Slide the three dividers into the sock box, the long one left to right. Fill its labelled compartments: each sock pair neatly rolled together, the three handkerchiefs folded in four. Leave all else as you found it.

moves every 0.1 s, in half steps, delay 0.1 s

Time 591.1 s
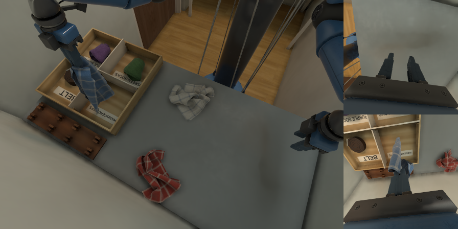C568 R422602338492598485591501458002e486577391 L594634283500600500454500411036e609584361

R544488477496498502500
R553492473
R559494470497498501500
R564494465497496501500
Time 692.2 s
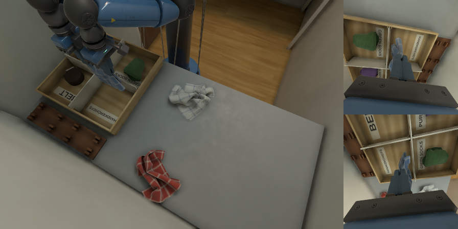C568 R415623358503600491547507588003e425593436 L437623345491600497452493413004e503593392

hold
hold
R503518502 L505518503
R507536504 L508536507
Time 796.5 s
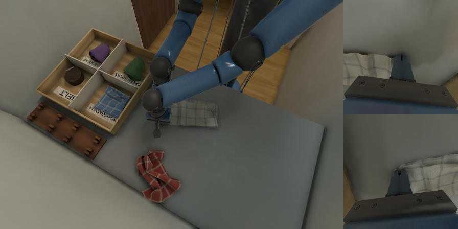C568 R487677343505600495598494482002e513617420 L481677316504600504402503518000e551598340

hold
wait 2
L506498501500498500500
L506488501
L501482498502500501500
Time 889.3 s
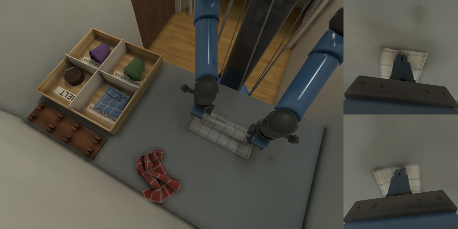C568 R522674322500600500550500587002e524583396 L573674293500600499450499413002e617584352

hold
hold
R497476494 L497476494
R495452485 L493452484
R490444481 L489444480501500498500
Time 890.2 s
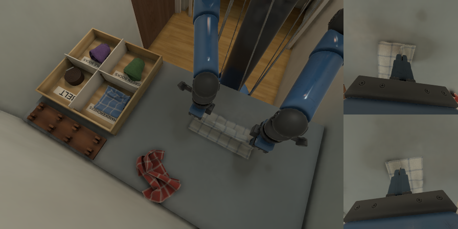C568 R518658315500600500550500587002e523582392 L569658285500600500450500413002e614583348

R475460455 L475462455
R476476461 L477476459
R480490467 L481490466
R482496471 L484496472
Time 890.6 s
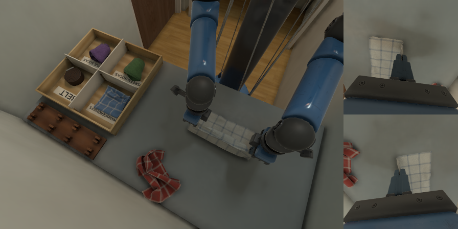C568 R513651306500600500550499587002e521581383 L564651276501600500450500413002e609582340

R486498473 L485496475
R489498480 L489498480
R494498487 L494500487
R499502497 L498502496
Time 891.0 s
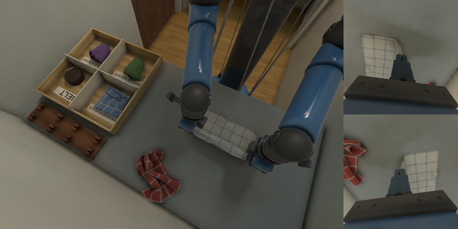C568 R510650301500600500550500587002e520579378 L561650271501600500450500413002e606581336

R501506505 L501506505
R506514513 L506512513
R509518517 L511518518
R512522519 L511522520
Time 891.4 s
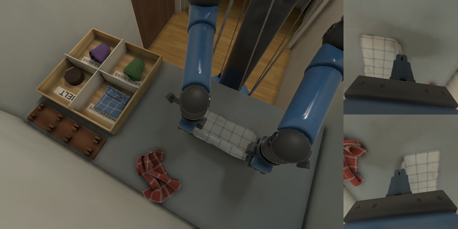C568 R511653302500600500550500587002e521580380 L562652272501600500450500413002e607582338

R515524522 L512526523
R517532531 L516532528
R519536534 L521536535
R523540541 L523538541
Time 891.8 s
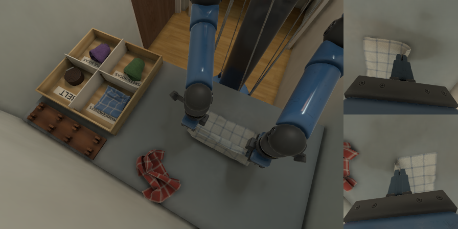C568 R514659308500600500550500587002e522581385 L565659278501600500450500413002e610583343

R524540542 L524538542
R522536538 L522536538
R519530532 L519532532
R516526528 L516528528
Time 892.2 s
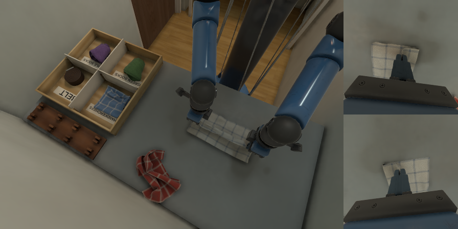C568 R519667316500600500550500587002e523582392 L570667286500600500450500413002e615583348

R514526527 L515524525
R514524524 L514522524
R511518520 L511518520
R507510511 L506510513
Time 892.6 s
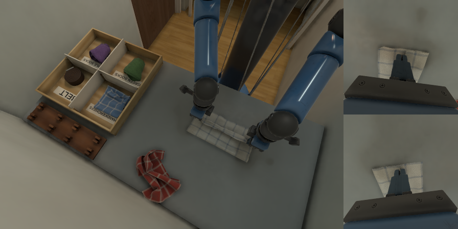C568 R522673322500600500550500587002e524583395 L573673292500600500450500413002e617584352

hold
L500500500
hold
hold
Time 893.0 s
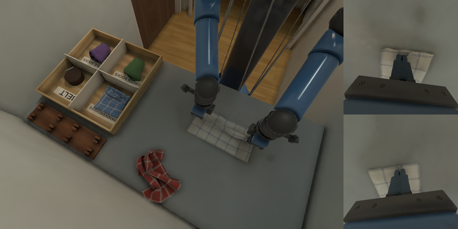C568 R523674322500600500550500587002e524583396 L574674293500600500450500413002e617584352

hold
hold
L502498501
hold
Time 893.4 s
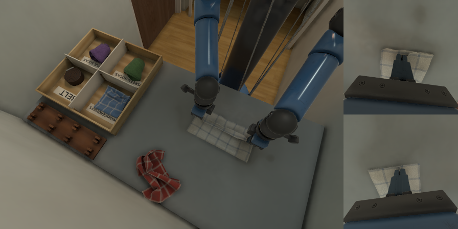C568 R523674322500600500550500587002e524583395 L574673293500600500450500413002e617584352

hold
hold
R501504503 L498504499502502501500
R500508504500502500510 L497510501502502501510
R501506503500502500508 L499508502500500500508
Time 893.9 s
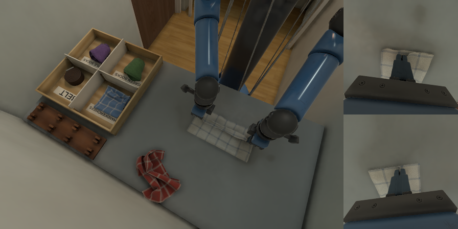C568 R523674323500600500550500587002e524583396 L574674293500600500450500414002e617584352

L502502501500500500500
hold
hold
L499500502500500500497
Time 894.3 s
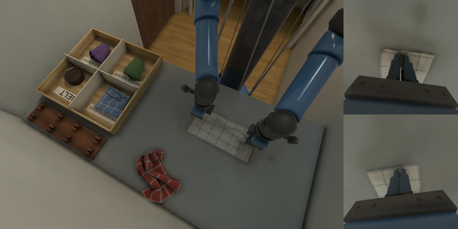C568 R523675323500600500551500586010e524583395 L574675293500600500450500414010e617584352

hold
L500498500500500500505
hold
hold
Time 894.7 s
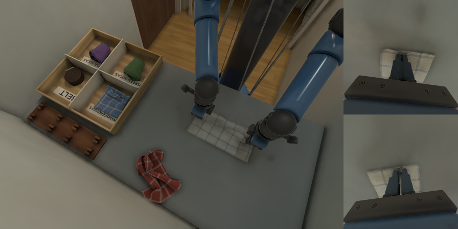C568 R523675323500600500551500586010e524583395 L574675293500600500450500414004e617584352

hold
hold
R499500502500500500509 L500500500500500500510
hold
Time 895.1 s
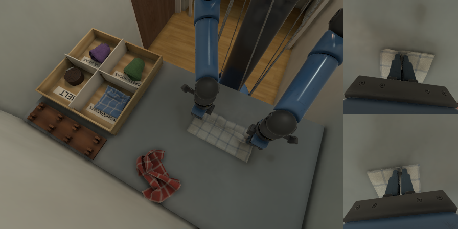C568 R523675323500600500551500586010e524583396 L574675293500600500450500414015e617584352

L502500501
R502498501
hold
hold
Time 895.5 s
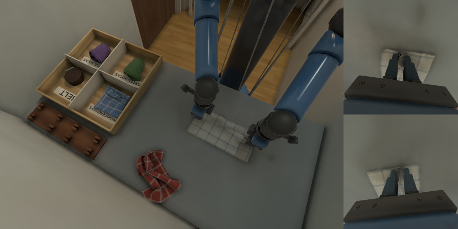C568 R523675323500600500551500586019e524583396 L574675293500600500450500414019e617584352

R500500500500500500509 L499500502500500500510
hold
R502500501 L501500503
R503500506 L505498507
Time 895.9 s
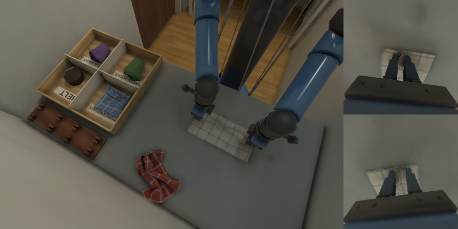C568 R523675323500600500551500586028e524583396 L574675293500600500450500414019e617584352

R506498513 L508498514
R513498521 L511500520
R516500528 L514498527
R517500531 L517498531
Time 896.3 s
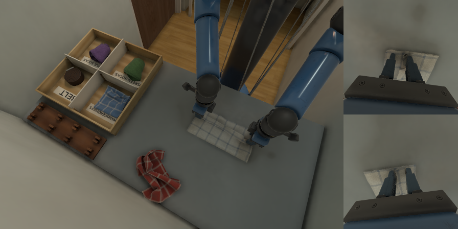C568 R525675327500600500551500586028e524583400 L576675297500600500450500414029e620583356

R517498531 L518498529
R514498527 L515498525
R512496523 L513496521
R510480515 L509482517
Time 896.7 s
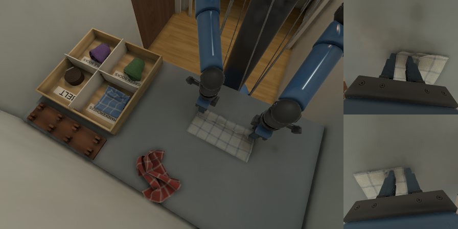C568 R528674333500600500551500586028e524584406 L579674303500600500450500414029e624583361

R506466513500500500503 L506466513
R505456507 L505456507
R503456506 L503456506500502500500
R501466505505510496500 L498466503500512500500
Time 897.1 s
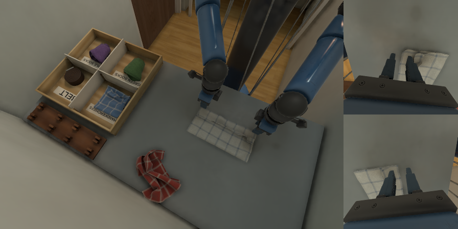C568 R530666335500600500551500586031e524583412 L581666305500600500450500414029e628582365

R497480505509522492500 L493480500500522500500
R492484502509526489500 L483486497500526500500
R486486504510528487500 L474488497500528500500
R482488508511528488500 L468488495500528500500
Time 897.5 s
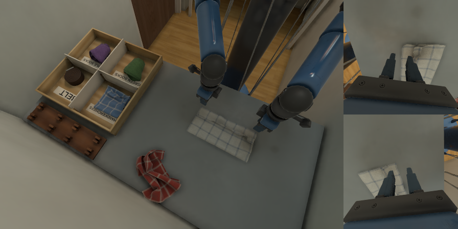C568 R529662336507600505563492577031e524583411 L578662305500600500436500423029e628582364

R479488509510526490503 L464490495500526500500
R477488508509526489500 L458490497502526501500
R477488508509526489500 L455492497502528501500
R474490508509526489500 L452492495500528500500
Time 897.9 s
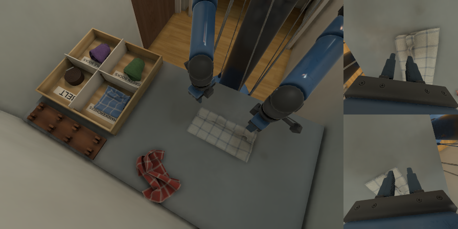C568 R524659338518598510576480561034e525583409 L570660305500600500422500438029e624583359

R474492508509526489500 L452494495500526500500
R477494508510528490500 L451494497500526500500
R477496508510528490500 L451494497500526500500
R478496506509526489503 L454496496500528500500
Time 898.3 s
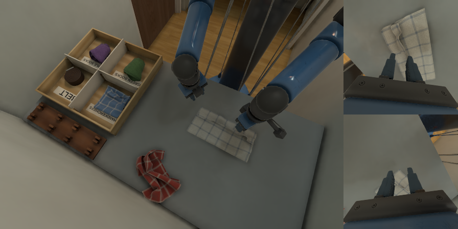C568 R519657340528595512585470542034e524584407 L559658304500600500410500456029e618584353

R482496503509526489500 L457498498500528500500
R486498501505526487500 L459500499502526501500
R488498500500526484500 L461500500502526501500
R489498498498526483500 L461500500500526500500
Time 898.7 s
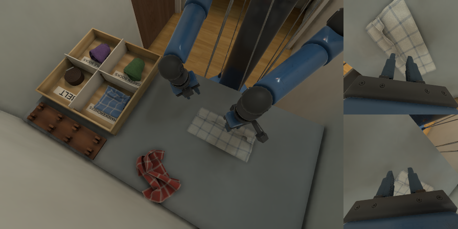C568 R515657340540591509588459523037e524584405 L549658303500600501403500475029e612583348

R489498498498526483500 L461502500500528500500
R489498498498526483500 L460504502499528502500
R489498498498526483500 L460504502499526502500
R490498497498526483503 L460504502500526500500
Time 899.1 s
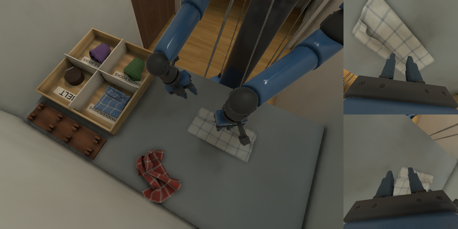C568 R512656340553585499585447506037e523583405 L541659304500600500400500496029e605582345

R489498496498528483500 L460506502500528500500
R489498496498528483500 L459508504500528500500
R490498497498526483500 L459508504500526500500
R490500497498526483500 L459508504502526501500
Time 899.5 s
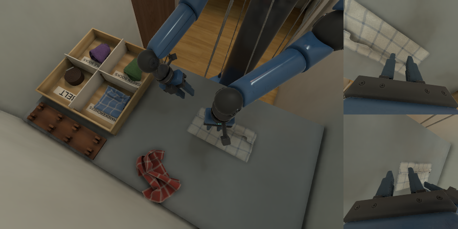C568 R510656339562577486577437490040e522583404 L531661304501600500401501517029e597581341

R491502495498526483500 L459510504502526501500
R491502495498526483500 L459512504500526500500
R491502495497526485500 L459512504499528502500
R491502495497526485500 L456512504499528502500
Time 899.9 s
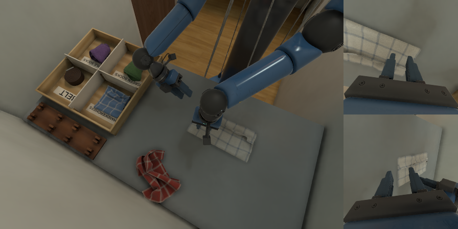C568 R508656338567568471564427477040e522583404 L522663305501600500407501537029e588577338

R491502495498524483503 L460512505500524500500
R495502497499516490500 L476508502500516500500
R498500499
hold
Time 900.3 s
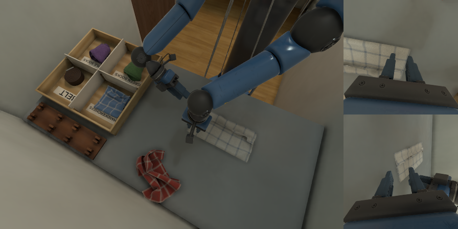C568 R506657337568561461553421469041e522583404 L515666305501600500414501551029e581574336

hold
hold
hold
L499500502
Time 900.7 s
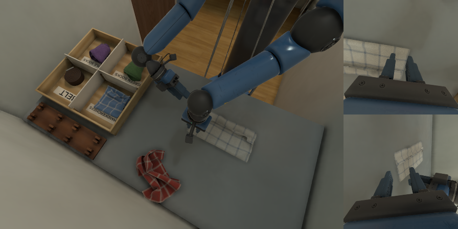C568 R506657337568562461553421469043e522583404 L515666305500600500414500550029e582574336

hold
hold
L498514496500500500503
L494530494
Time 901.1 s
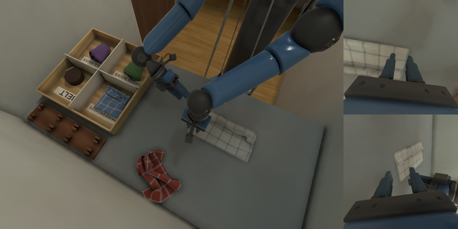C568 R506657337568562461553421469043e522583404 L515666306500600500414500550029e580574335

L494532494500498500500
L496528495
L497524498
L498518499499500502500
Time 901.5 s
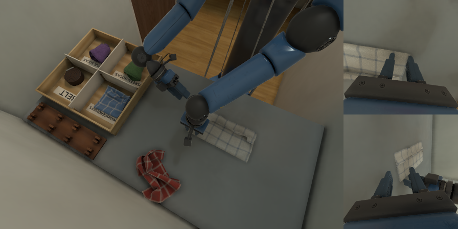C568 R506657337568562461553421469043e522583404 L514673304501600500413500550032e573569332

L502514501
L502512501
hold
hold
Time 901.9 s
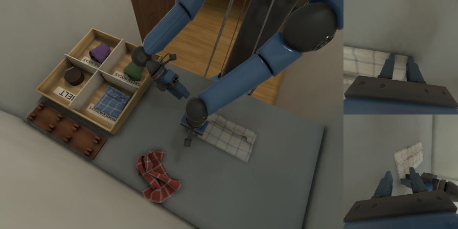C568 R506657337568562461553421469043e522583404 L514676305500600500413500550032e571568331

L500500500
hold
hold
L503502499
L504504498
